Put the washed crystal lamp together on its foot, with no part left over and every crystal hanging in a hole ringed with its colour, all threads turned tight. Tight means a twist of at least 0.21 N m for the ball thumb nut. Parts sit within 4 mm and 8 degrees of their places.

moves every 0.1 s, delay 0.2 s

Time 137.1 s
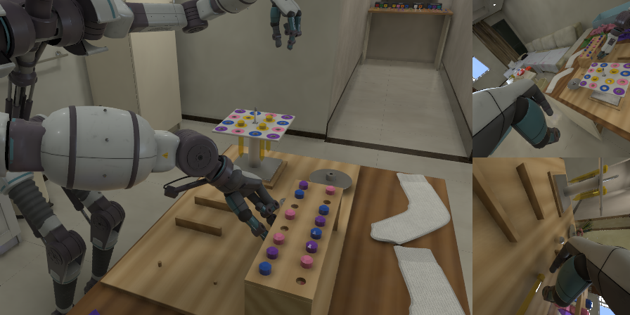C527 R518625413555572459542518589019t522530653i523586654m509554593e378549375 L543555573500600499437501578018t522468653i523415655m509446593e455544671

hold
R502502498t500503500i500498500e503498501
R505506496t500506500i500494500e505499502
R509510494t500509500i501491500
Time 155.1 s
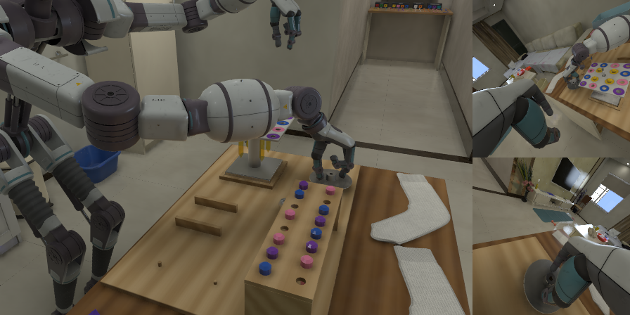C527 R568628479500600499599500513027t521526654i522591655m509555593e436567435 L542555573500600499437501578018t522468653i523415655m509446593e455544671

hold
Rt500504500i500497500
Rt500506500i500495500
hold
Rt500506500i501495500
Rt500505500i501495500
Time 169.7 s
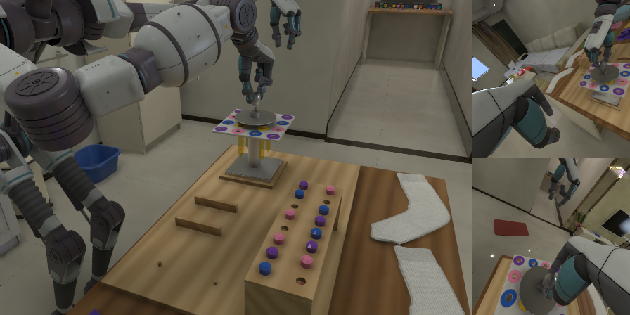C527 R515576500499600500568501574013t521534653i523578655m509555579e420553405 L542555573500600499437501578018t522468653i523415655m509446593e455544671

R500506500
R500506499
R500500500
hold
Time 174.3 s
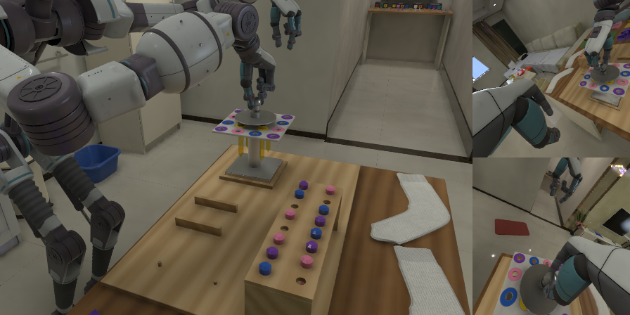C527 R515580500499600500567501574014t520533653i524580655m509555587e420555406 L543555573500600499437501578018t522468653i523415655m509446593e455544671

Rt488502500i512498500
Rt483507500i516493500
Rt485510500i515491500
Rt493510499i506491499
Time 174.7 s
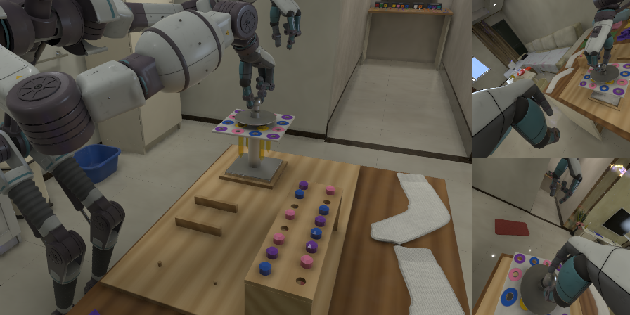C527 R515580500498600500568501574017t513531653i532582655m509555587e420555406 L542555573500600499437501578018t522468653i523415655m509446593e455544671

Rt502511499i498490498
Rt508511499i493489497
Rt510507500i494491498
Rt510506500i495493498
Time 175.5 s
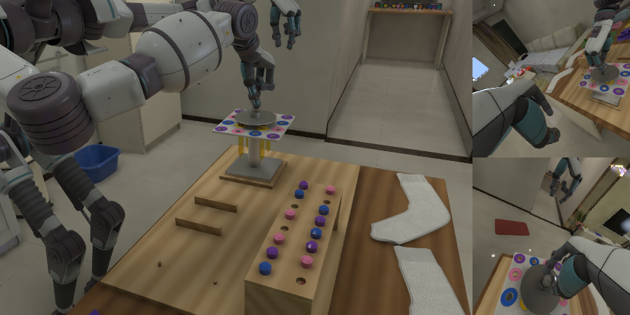C527 R515580500498600500567501574003t506540653i538573655m509555587e420555406 L542555573500600499437501578018t522468653i523415655m509446593e455544671

Rt514507498i492493497
Rt514509498i493491497
Rt512510497i495490497
Rt506500500i496500500
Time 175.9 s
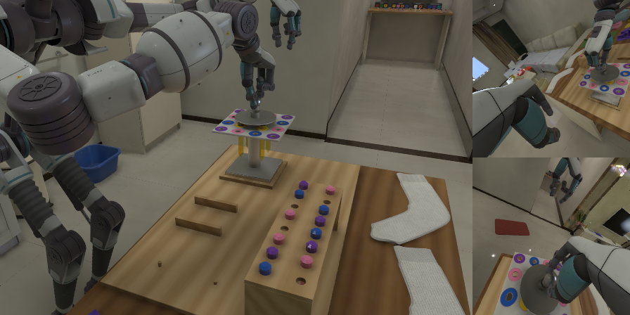C527 R515580500498600500567501574011t514535653i529578655m509555587e420555406 L543555573500600499437501578018t522468653i523415655m509446593e455544671

Rt503497499i498502499
Rt502496500i499504500
Rt499497500i503503500
R500500500t491500500i510500500
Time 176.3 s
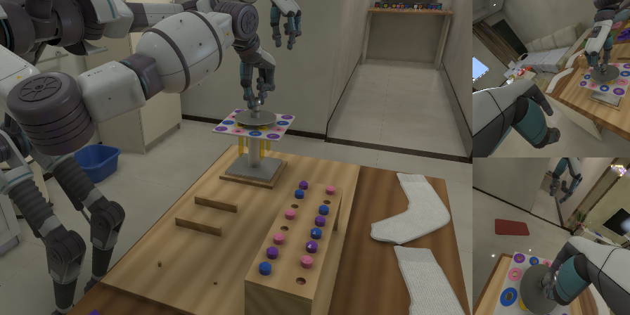C527 R515580500498600500567501574016t520532653i523581655m509555587e420555406 L543555573500600499437501578018t522468653i523415655m509446593e455544671

Rt484505500i515495500
Rt483510500i516491500
Rt490510500i510491500
Rt499510500i501490499
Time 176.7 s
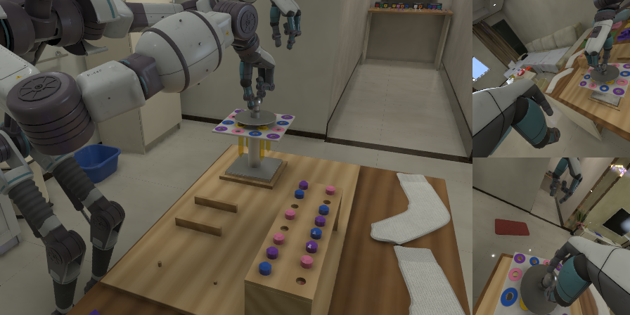C527 R515580500498600500568501574015t509533653i536580655m509555587e420555406 L542555573500600499437501578018t522468653i523415655m509446593e455544671

Rt507511499i495489497
Rt509511499i493489497
Rt509506500i494492498
Rt510505500i495493498
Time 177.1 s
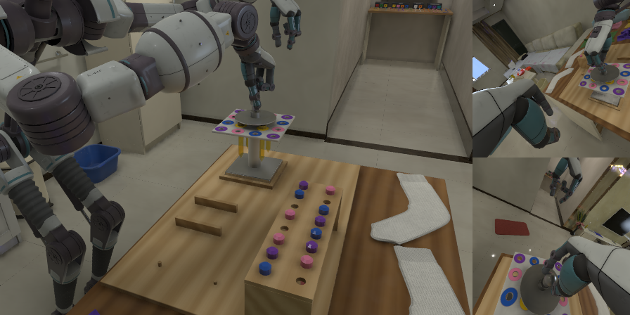C527 R515580500498600500568501574000t504542653i540571655m509555587e420555406 L542555573500600499437501578018t522468653i523415655m509446593e455544671

Rt511505499i494494497
Rt512505498i493494496
Rt513506498i492494496
Rt514507498i492493497
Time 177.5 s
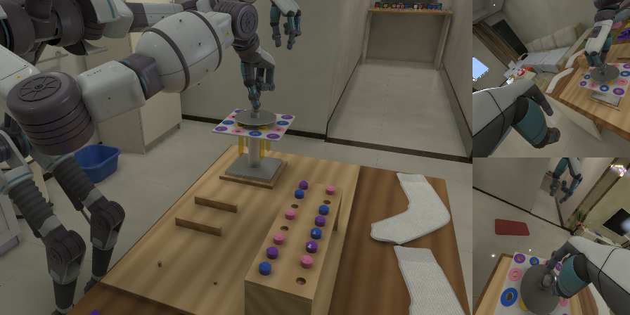C527 R515580500498600500567501574004t507539653i537573656m509555587e420555406 L542555573500600499437501578018t522468653i523415655m509446593e455544671

Rt513508498i492492497
Rt512510497i494491497
Rt510511497
Rt504499499i498502500
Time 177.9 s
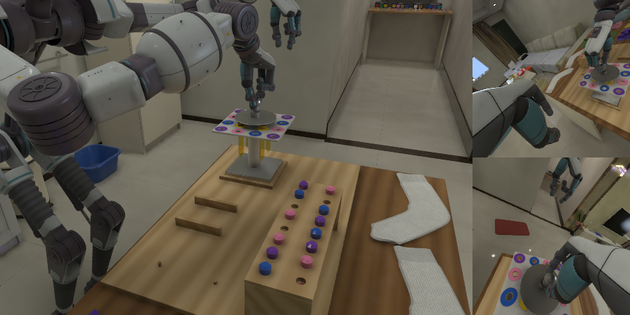C527 R515580500498600500567501574012t516534653i527578655m509555587e420555406 L543555573500600499437501578018t522468653i523415655m509446593e455544671

Rt502496500i499505500
Rt500496500i501504500
Rt493498500i506502500
Rt486503500i513497500
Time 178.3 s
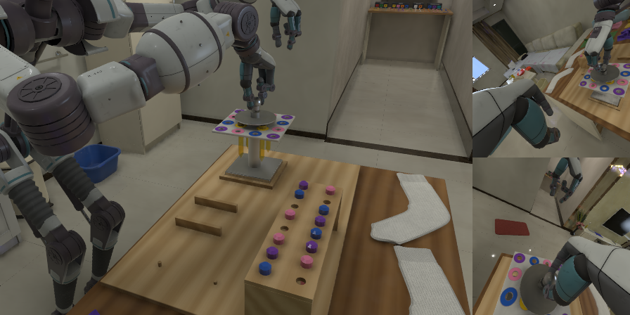C527 R515580500499600500567501574016t521532653i524582655m509555587e420555406 L543555573500600499437501578018t522468653i523415655m509446593e455544671

Rt482508500i516492500
Rt487510500i513490500
Rt496510499i505491499
Rt504511499i497490498
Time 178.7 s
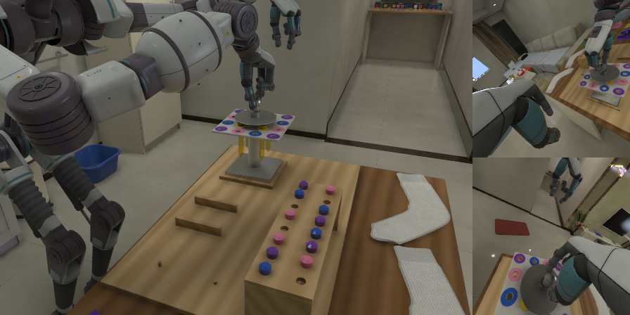C527 R515580500498600500568501574012t505534653i539578655m509555587e420555406 L542555573500600499437501578018t522468653i523415655m509446593e455544671

Rt508511499i493489497
Rt510507500i494492498
Rt510506500
Rt511505499i495493497
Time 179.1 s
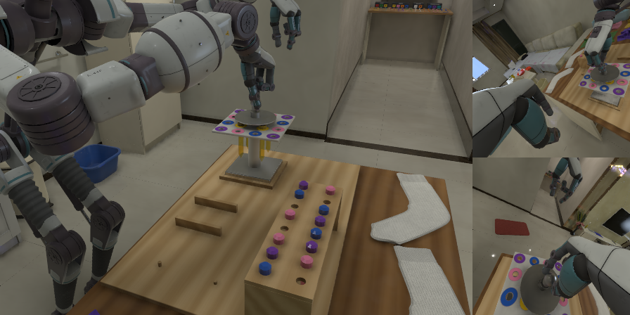C527 R515580500498600500568501574001t504542653i540571655m509555587e420555406 L542555573500600499437501578018t522468653i523415655m509446593e455544671

Rt511505499i493493497
Rt513505498i492494496
Rt513506498i491493497
Rt513508498i492492497
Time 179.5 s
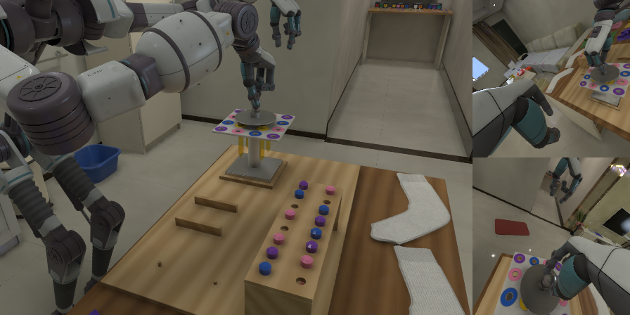C527 R515580500498600500567501574006t508539653i536574655m509555587e420555406 L543555573500600499437501578018t522468653i523415655m509446593e455544671

Rt513509497i494491497
Ri495490497
Rt505500500i496501500
Rt503497500i498504500
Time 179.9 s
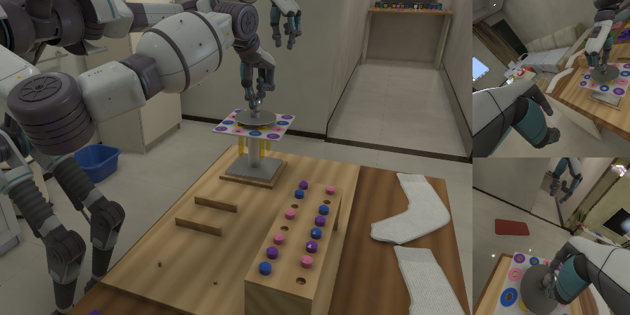C527 R515580500498600500567501574012t517534653i526578655m509555587e420555406 L543555573500600499437501578018t522468653i523415655m509446593e455544671

Rt501496500i500505500
Rt497498499i504503499
Rt489501500i511499500
Rt483506500i516494500
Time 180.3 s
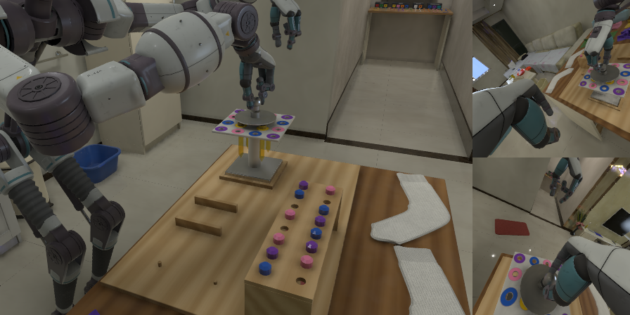C527 R515580500499600500568501574018t521531653i523582655m509555587e420555406 L542555573500600499437501578018t522468653i523415655m509446593e455544671

Rt484510500i516491500
Rt491510500i508490500
Rt501511500i500490499
Rt508511499i494489497
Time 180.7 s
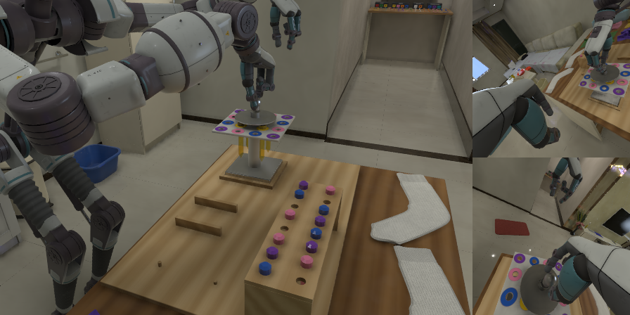C527 R515580500498600500568501574011t505535653i539578655m509555587e420555406 L542555573500600499437501578018t522468653i523415655m509446593e455544671

Rt509510499i493489497
Rt510505500i495493498
Rt510505500i494493498
Rt512504499i494494497
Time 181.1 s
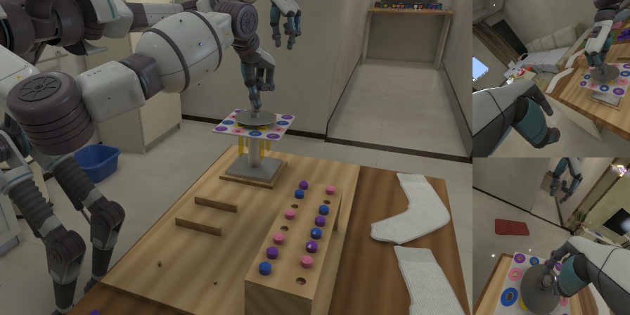C527 R515580500498600500568501574000t504543653i539571655m509555587e420555406 L542555573500600499437501578018t522468653i523415655m509446593e455544671

Rt513505499i493494497
Rt513506498i492494496
Rt514507498i492493497
Rt514508497i493492496
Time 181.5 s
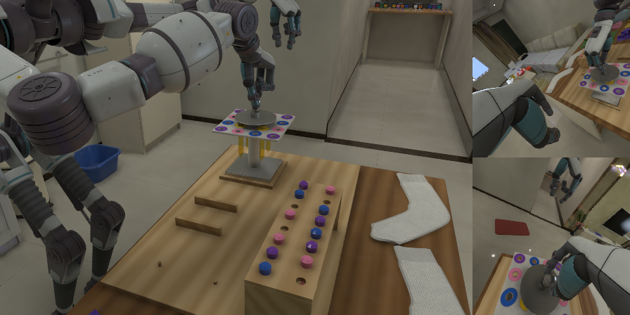C527 R515580500498600500567501574007t509538653i535575656m509555587e420555406 L543555573500600499437501578018t522468653i523415655m509446593e455544671

Rt512510497i494490497
Rt510511497i497490497
Rt504498500i498502500
Rt502495500i500505500
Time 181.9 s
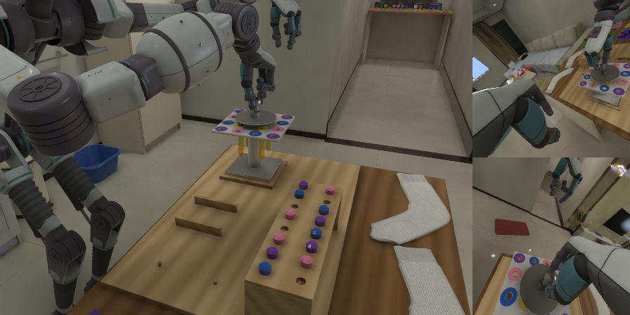C527 R515580500498600500567501574012t519534653i524579655m509555587e420555406 L543555573500600499437501578018t522468653i523415655m509446593e455544671

R499499501t499496500i502504500
Rt492499500i508501500
Rt485504500i514496500
Rt483509500i516491500
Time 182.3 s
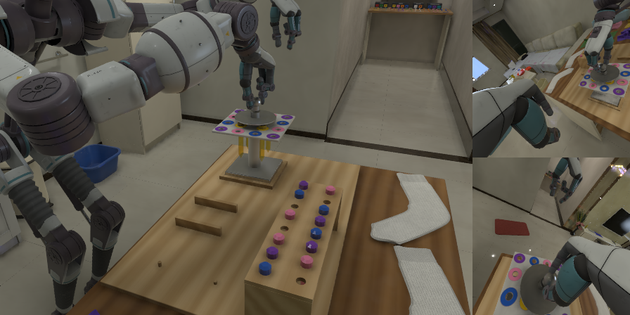C527 R515580500499600500568501574018t520530653i525583655m509555587e420555406 L542555573500600499437501578018t522468653i523415655m509446593e455544671

Rt488510500i511490500
Rt497510500i503490499
Rt506511499i496490498
Rt509511499i493489497
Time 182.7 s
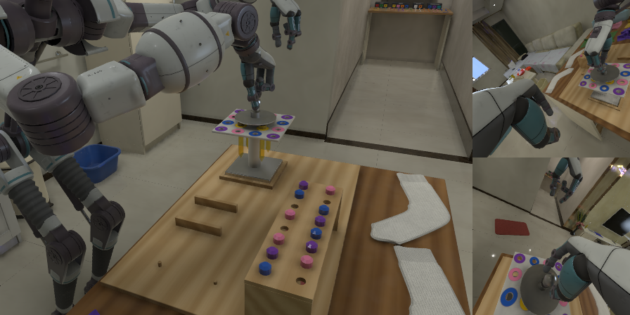C527 R515580500498600500568501574006t502538653i542574656m509555587e420555406 L542555573500600499437501578018t522468653i523415655m509446593e455544671

Rt510506500i494492498
Ri495493498
Rt511505499i494494497
Rt512505499i493494497
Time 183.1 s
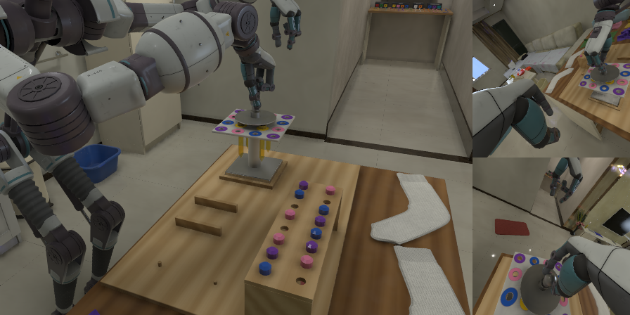C527 R515580500498600500568501574001t505542653i539571656m509555587e420555406 L542555573500600499437501578018t522468653i523415655m509446593e455544671

Rt513506498i492494496
Rt514507498i492493497
Rt514508498i493492497
Rt513509497i494491497
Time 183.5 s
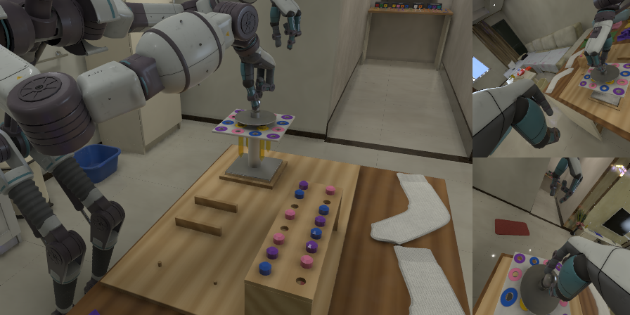C527 R515580500498600500567501574008t510537653i533576655m509555587e420555406 L543555573500600499437501578018t522468653i523415655m509446593e455544671

hold
Rt505499499i497501499
Rt502497500i498504500
Rt501496500i500505500
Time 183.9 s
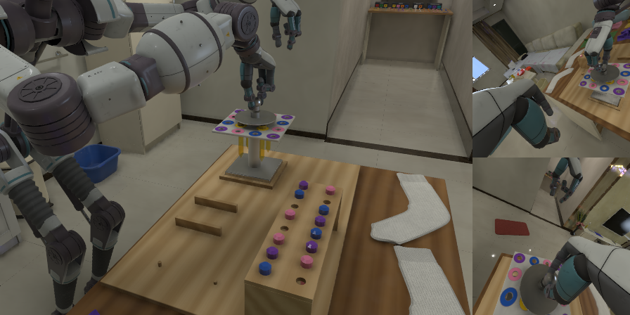C527 R515581500498600500567501574013t520534653i524578655m509555587e420555406 L543555573500600499437501578018t522468653i523415655m509446593e455544671

Rt495498500i505502500
Rt488502500i512498500
Rt482507500i516493500
Rt484510500i514491500
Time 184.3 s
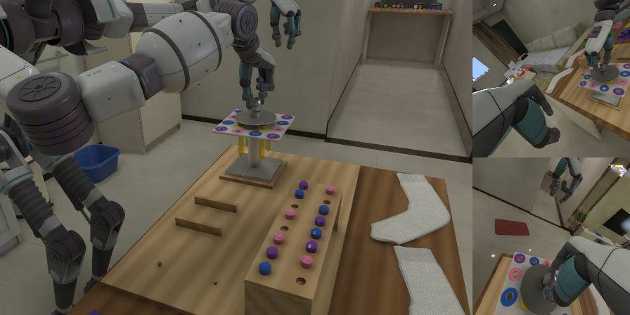C527 R515580500499600500568501574018t518530653i527582655m509555587e420555406 L542555573500600499437501578018t522468653i523415655m509446593e455544671

Rt493510499i507491499
Rt503511499i499490498
Rt509511499i494489497
Rt511507500i494492498
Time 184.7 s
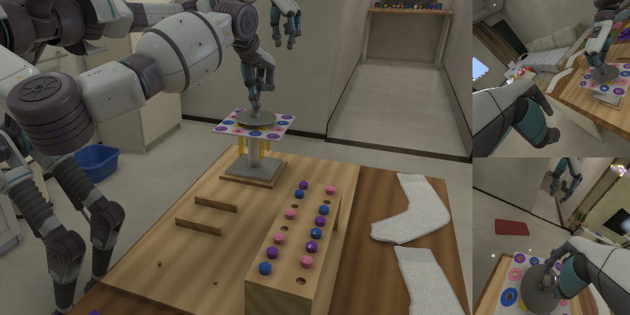C527 R515580500498600500568501574005t501539653i542574655m509555587e420555406 L542555573500600499437501578018t522468653i523415655m509446593e455544671

Rt510506500i494493498
Rt511505500i494493498
Rt511505499i493493497
Rt512505499i492494497
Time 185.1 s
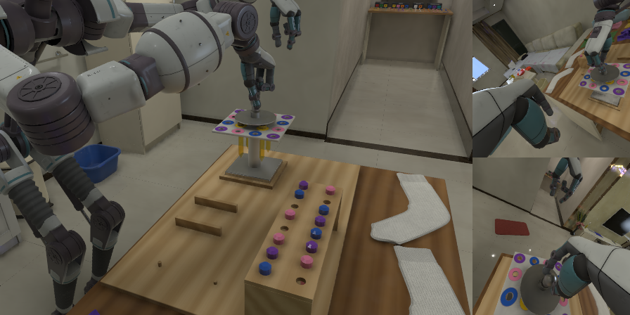C527 R515580500498600500567501574002t505541653i539572655m509555587e420555406 L542555573500600499437501578018t522468653i523415655m509446593e455544671

Rt513506498i492493497
Rt514508498i493493497
Rt513509497i493492497
Rt512510497
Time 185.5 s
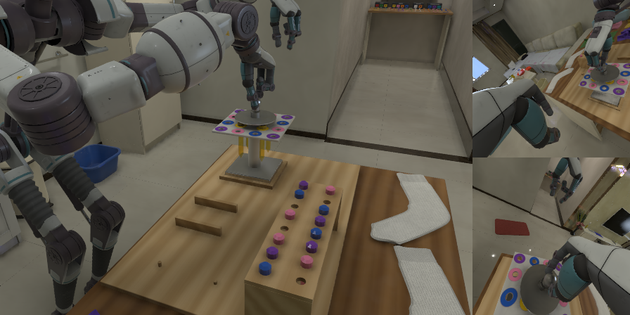C527 R515580500498600500567501574010t512536653i531577656m509555587e420555406 L543555573500600499437501578018t522468653i523415655m509446593e455544671

Rt506500499i496501499
Rt503498500i498503500
Rt502496500i499504500
Rt499497500i503503500
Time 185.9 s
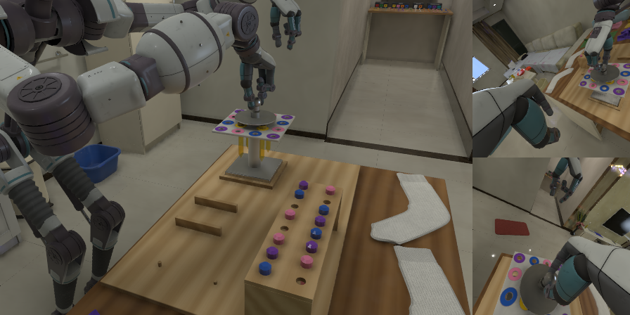C527 R515580500498600500567501574014t520533653i524580655m509555587e420555406 L543555573500600499437501578018t522468653i523415655m509446593e455544671

R500500500t491500500i510500500
Rt484505500i515495500
Rt483510500i516491500
Rt490510499i510491499
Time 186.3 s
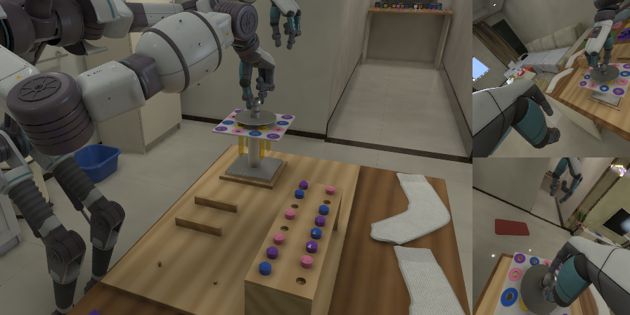C527 R515580500498600500567501574018t515530653i530582655m509555587e420555406 L542555573500600499437501578018t522468653i523415655m509446593e455544671

Rt499510500i501490499
Rt507511499i495489498
Rt509511499i493489497
Rt509506500i494492498
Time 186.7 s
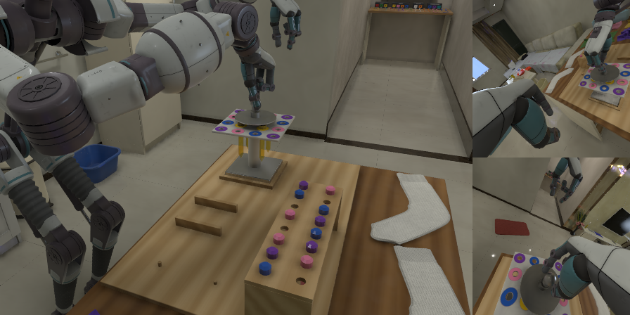C527 R515580500498600500568501574001t503541653i541571655m509555587e420555406 L542555573500600499437501578018t522468653i523415655m509446593e455544671

Rt510505500i495493498
Rt511505499i494494497
Rt512505499i493494497
Rt513506498i492494496
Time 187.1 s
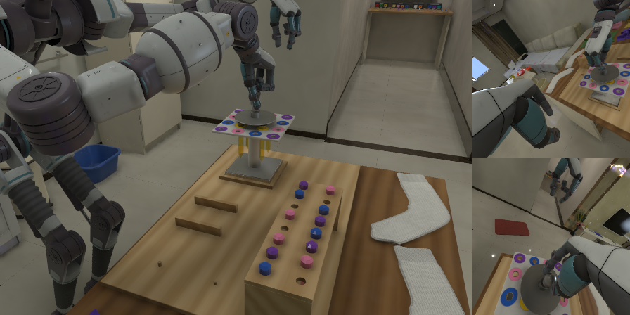C527 R515580500498600500568501574002t506541653i539572656m509555587e420555406 L542555573500600499437501578018t522468653i523415655m509446593e455544671

Rt514507498i492493497
Rt513508498i492492497
Rt513509497i494491497
Ri496490497
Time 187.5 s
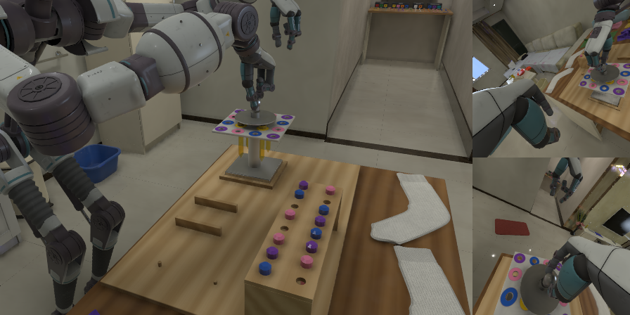C527 R515580500498600500567501574010t513536653i530577655m509555587e420555406 L543555573500600499437501578018t522468653i523415655m509446593e455544671

Rt504499499i497502499
Rt502496500i499505500
Rt500496500i501504500
Rt494498500i507502500
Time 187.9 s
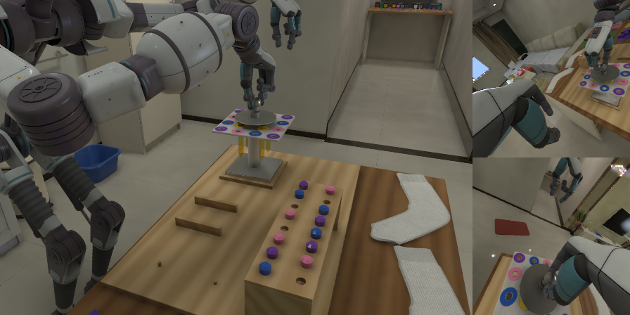C527 R515581500498600500567501574014t520533653i523580655m509555587e420555406 L543555573500600499437501578018t522468653i523415655m509446593e455544671

Rt486503500i513497500
Rt483508500i517492500
Rt487511500i513490500
Rt496510500i505491499
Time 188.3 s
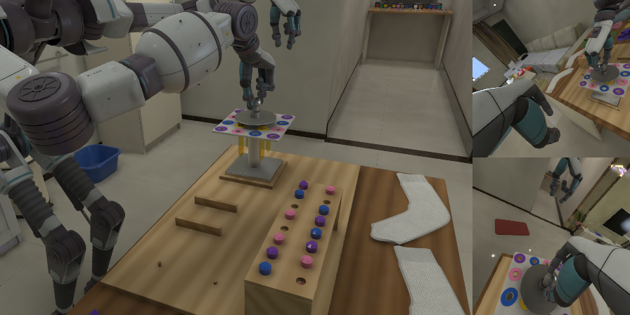C527 R515580500498600500568501574016t511531653i533581655m509555587e420555406 L542555573500600499437501578018t522468653i523415655m509446593e455544671

Rt504511499i497490498
Rt508511499i493489497
Rt510507500i494492498
Rt509506500i494493498
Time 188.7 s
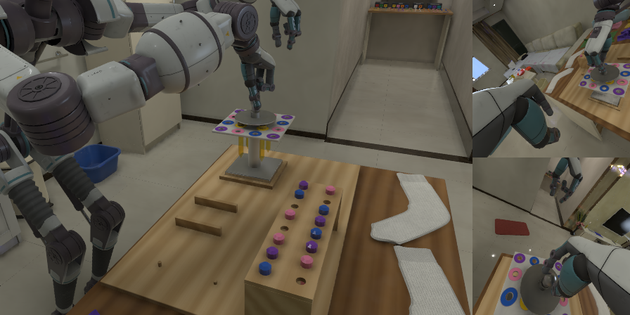C527 R515580500498600500568501574001t504542653i541571655m509555587e420555406 L542555573500600499437501578018t522468653i523415655m509446593e455544671

Rt510505499i494493497
Rt511505499i493493497
Rt513505498i493494497
Rt514506498i492493497
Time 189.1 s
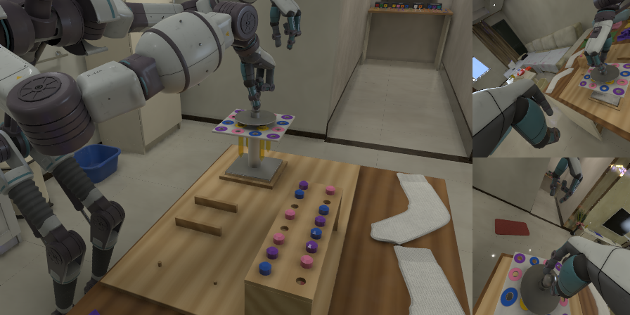C527 R515580500498600500567501574004t506540653i537573655m509555587e420555406 L542555573500600499437501578018t522468653i523415655m509446593e455544671

Rt514508498i492493497
Rt513509498i493491497
Rt511511497
Rt505500499i497501499
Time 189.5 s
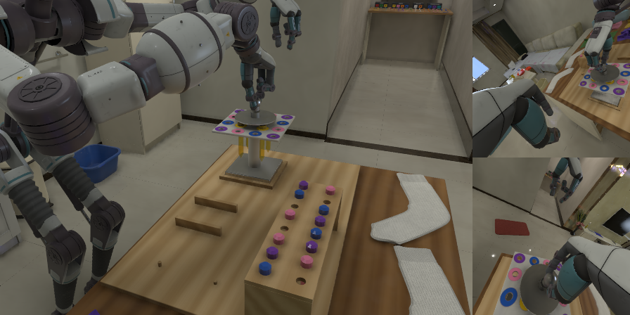C527 R515580500498600500567501574011t515535653i528578656m509555587e420555406 L543555573500600499437501578018t522468653i523415655m509446593e455544671

Rt503497499i499503499
Rt502496500i500504500
Rt497497500i504502500
Rt489501500i511499500
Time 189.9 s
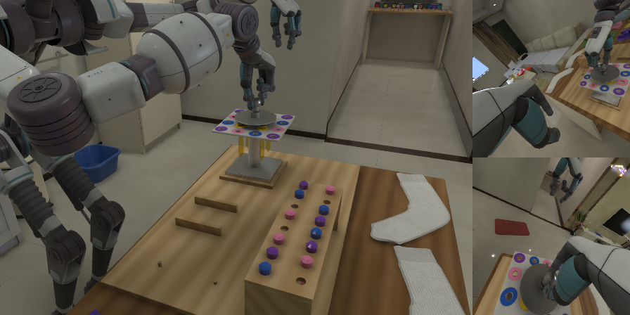C527 R515580500498600500567501574016t521532653i524581655m509555587e420555406 L543555573500600499437501578018t522468653i523415655m509446593e455544671

Rt483506500i516494500
Rt483510500i515491500
Rt491510500i508491500
Rt501511500i500490499
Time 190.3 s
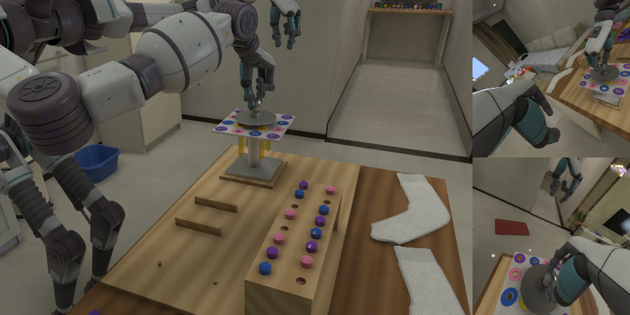C527 R515580500498600500568501574014t508533653i537579655m509555587e420555406 L542555573500600499437501578018t522468653i523415655m509446593e455544671

Rt508511499i494489497
Rt509510499i493489497
Rt510506500i494493498
Rt510505500i494493498
